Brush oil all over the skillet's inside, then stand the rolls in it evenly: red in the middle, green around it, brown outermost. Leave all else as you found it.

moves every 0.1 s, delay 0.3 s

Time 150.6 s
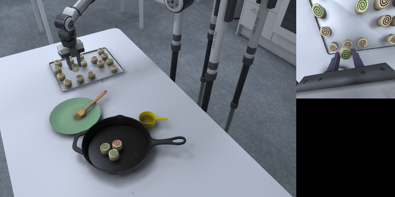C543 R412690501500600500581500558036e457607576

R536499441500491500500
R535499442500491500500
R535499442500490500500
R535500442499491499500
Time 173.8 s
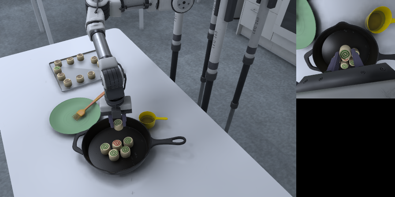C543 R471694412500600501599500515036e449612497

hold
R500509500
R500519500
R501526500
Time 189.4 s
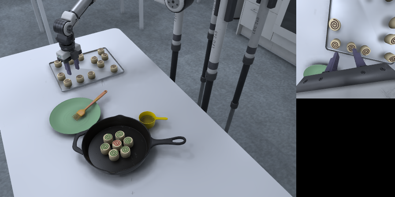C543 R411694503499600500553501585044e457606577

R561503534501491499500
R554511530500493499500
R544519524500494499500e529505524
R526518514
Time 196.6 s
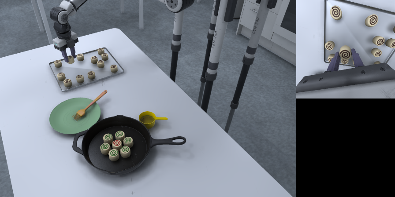C543 R402690518500600500558500582036e461604582

R524500435500488500500
R524499435500488500500
R525499435499488500500
R525500435499489500500
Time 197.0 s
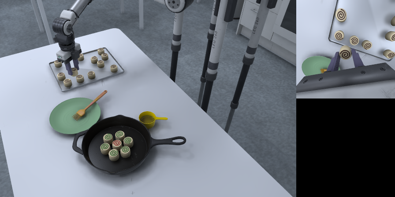C543 R412690492500600500543500590036e453604568

R524500435500489500500
R524499435500488500500
R525499435500488500500
R525499435499488500500
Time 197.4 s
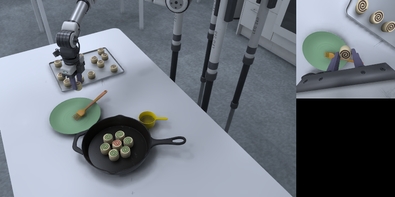C543 R422690466500600500528500596036e446605550

R525500435499488500500
R524500435499488500500
R524499435500488500500
R525499435500488500500
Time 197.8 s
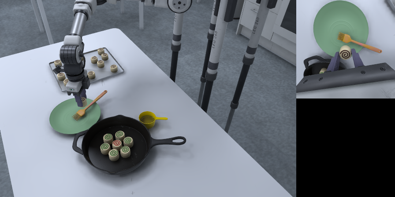C543 R432690439500600500512500599036e443607526

R525499435499488500500
R524501437499489500500
R520510445499490500500
R517519457500492500500
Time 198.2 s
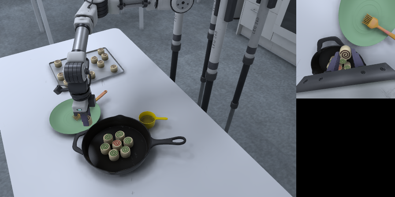C543 R442690413500600501495499600036e447611501

R509519475
R502512491499498501500
R498505500
hold
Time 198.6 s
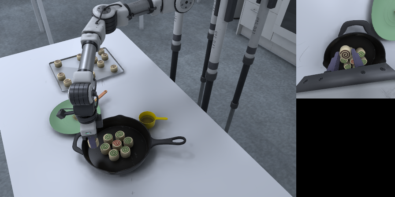C543 R450693391501600501481500598036e458616479

hold
R500500500
hold
R499505500
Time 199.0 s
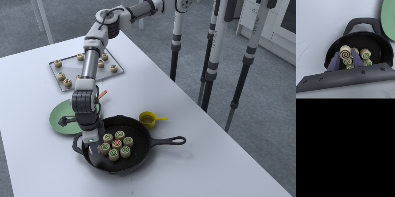C543 R451696388500600500479500598036e460618477

R499514500
R499522500
R499526500500501500500
R499523500
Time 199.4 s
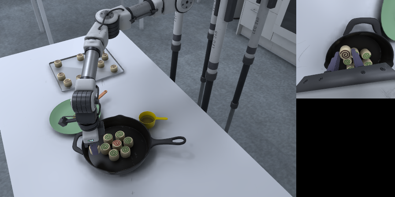C543 R451697388500600500479500598036e460618477

R500518500
R500509499
R501504500
hold
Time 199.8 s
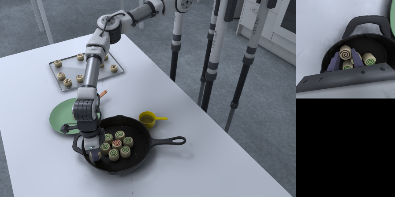C543 R451706388500600500479500598036e461624475

R500501500
hold
R500501500500500500507
hold
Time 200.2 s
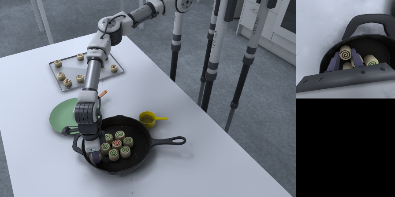C543 R451709388500600500479500598037e462625475

hold
R500500500
hold
hold
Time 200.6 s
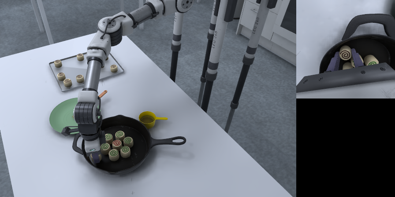C543 R451709388500600500479500598036e462625475

hold
hold
hold
hold
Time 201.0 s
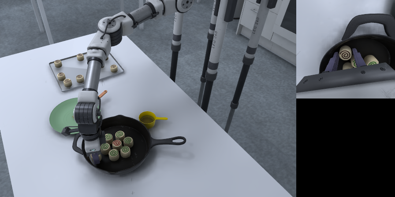C543 R451709388500600500479500598043e462625475

hold
R500499500
R500494500
R500475501
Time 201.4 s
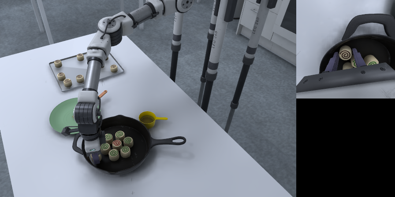C543 R451709388500600500479500598043e462625475

R499457506500501500500
R495459526500504500500
R491476549501508500500
R489491564501511499500
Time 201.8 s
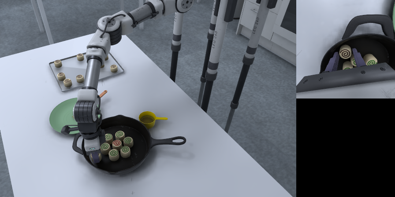C543 R451705388500600500479500598043e461623476

R489498568500512499500
R489501569500512500500
R489502569501512500500
R488501569501512499500
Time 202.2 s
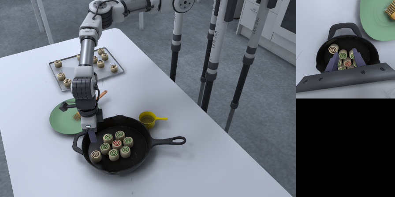C543 R448694404500600500489500599043e450614493

R488501569501512499500
R488501569501512500500
R489501568500512500500
R489501568500512499500
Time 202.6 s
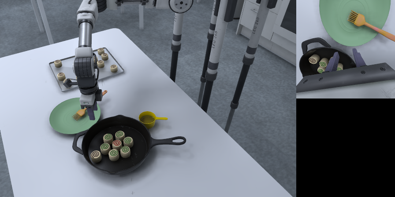C543 R443693432500600500505500600043e444609519

R489501569501512499500e513494563
R489500568501512500500e518493562
R489501568501512500500
R489501568500511500500
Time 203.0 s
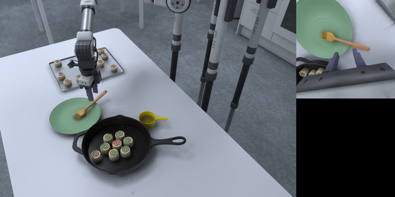C543 R439694459500600499522501598043e445605546

R489500568500511500500
R489500568500512500500
R489500568501512500500
R489500568501512500500
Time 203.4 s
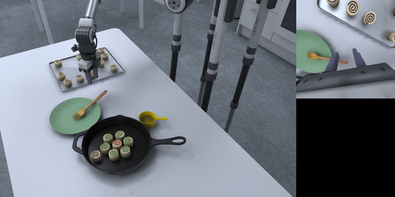C543 R434694487500600500538500593043e454602570

R489500567500511499500
R489500568500512500500
R489502567500512500500
R490510559501510500500
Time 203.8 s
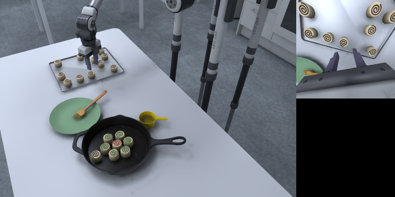C543 R430694514500600500553500585043e468599589

R492518547500508500500
R495518527
R498511510
R500505500501500500500
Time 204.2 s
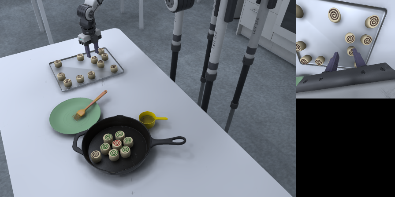C543 R426695541500600500565500576043e482598601

hold
hold
hold
R486486497500506500503
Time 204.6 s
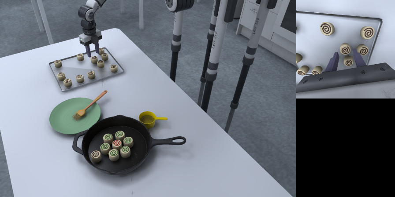C543 R425700548500600500568500573043e484601604

R471475494500512500500
R457478491500518500500
R450492489500521500500
R445499488499523500500
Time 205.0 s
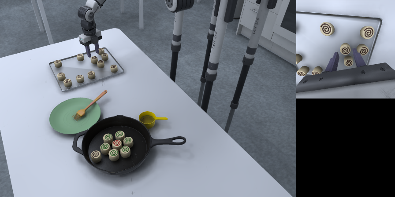C543 R423699547500600500570500571043e483600603

R443500488499524500500
R443500489500524500500
R445502489500523501500
R453510490500520501500
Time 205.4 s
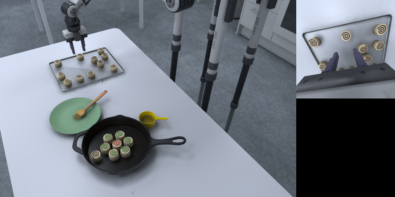C543 R404694543500600500587500549046e472602594

R464518493500515501500
R479518496501508501500
R492512499501503501500
R499505500
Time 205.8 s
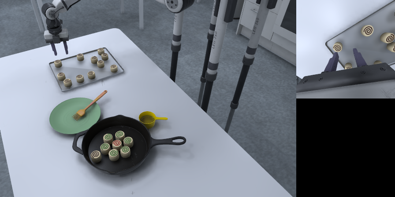C543 R382695539500600500598500519046e459608580

hold
R500501500500500500500
hold
hold
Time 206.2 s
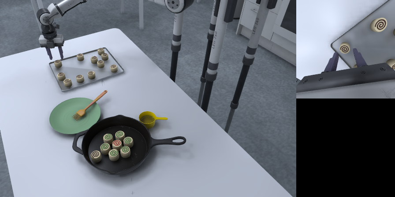C543 R377700538500600500599500512046e455613574

R499510501
R498520501
R498523501
R499517500
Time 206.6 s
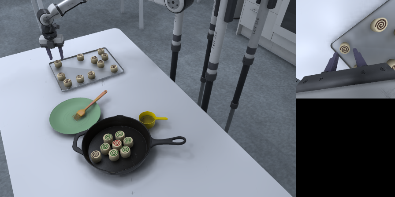C543 R377700538500600500599500512046e455613574

R500509500
hold
hold
hold
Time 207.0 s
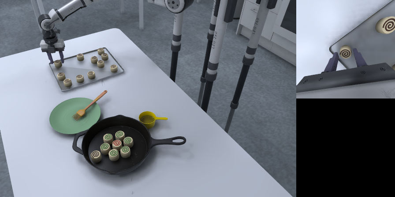C543 R376708538500600500599500512046e454617573

R500500500500500500489
hold
hold
hold
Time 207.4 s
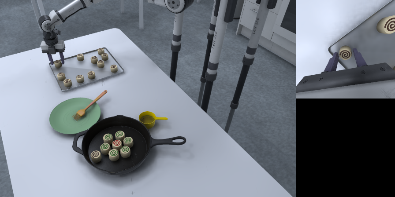C543 R376709538500600500599500512046e454618572

hold
hold
hold
hold
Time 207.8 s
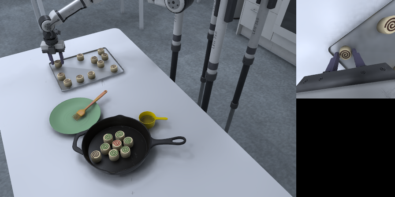C543 R376709538500600500599500512037e454618572

hold
hold
hold
hold
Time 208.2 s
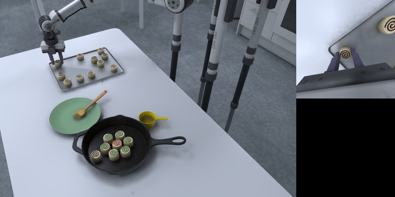C543 R376709538500600500599500512036e454618572

R500499500
R500497500
R499492500
R500486500
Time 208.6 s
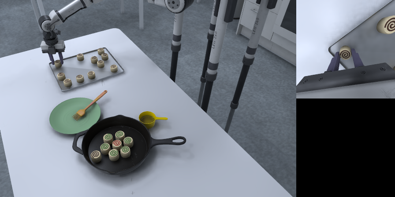C543 R376709538500600500599500512036e454618572

R502472497
R506455490
R513454476
R522472458
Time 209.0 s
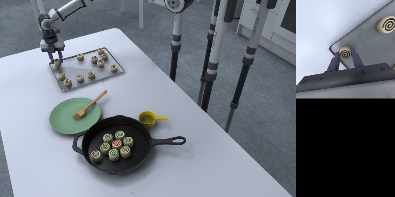C543 R376706538500600500599500512036e454616573

R529491444
R531499439
R532500439
R532499440
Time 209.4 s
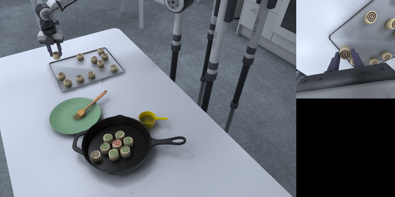C543 R381690529499600500599500512036e456606574

R532500440
R532500439
R532500439
R532499439
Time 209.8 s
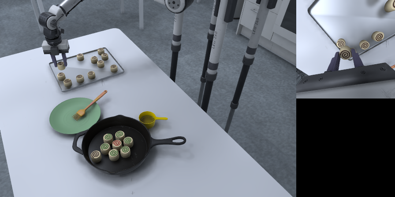C543 R394690505499600500599500512036e453602568

R531499440500501499500
R531499440
R532500440
R532500440
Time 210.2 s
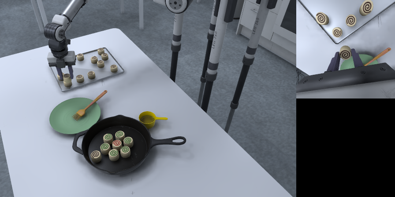C543 R407690480500600500599500512036e448601556

R532499439
R531499439
R532499439
R532499440
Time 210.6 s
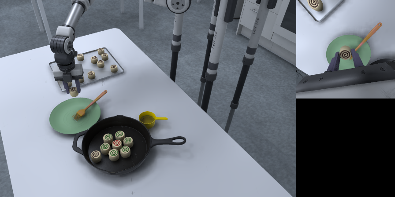C543 R420690456500600500599500511036e444601538

R532499440
R532500440
R532500440
R532499440
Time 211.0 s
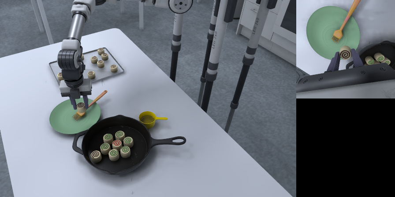C543 R433689431500600500599500511036e444603517

R532499440
R532499439
R529505444499501500500
R525515453
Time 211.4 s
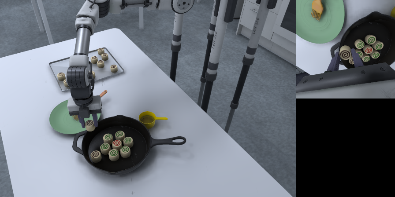C543 R445689407500600500599500511036e450607494

R516520468
R507516485
R500508497
hold
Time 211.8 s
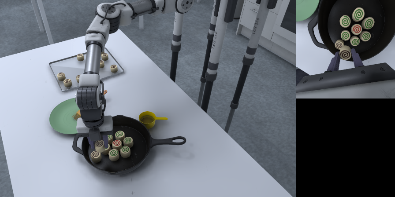C543 R457692385500600500599500510036e462612473

hold
R500500500
hold
R500502500
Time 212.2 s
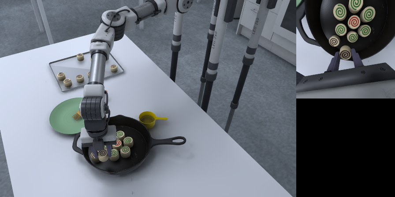C543 R459696381500600500599500510036e466616469

R500510500
R500520499
R500526499
R500526500
